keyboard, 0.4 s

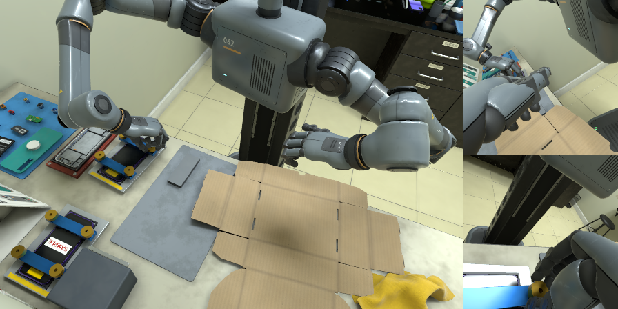R -201 646 556, 0 100 1, 89 0 45, 17, tips 16 30 123, 25 63 124, 6 64 125, -13 41 58. L 211 513 412, 2 97 23, 88 9 -47, 0, tips 67 -95 79, 27 -81 105, 6 -85 111, -16 -79 106. Camera 1516, 4 77 64, 100 -5 0

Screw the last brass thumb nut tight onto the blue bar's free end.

R> d2 e48 x15 thumb -1 -10 4 index 0 4 1 middle 0 6 3 ring 0 1 -1
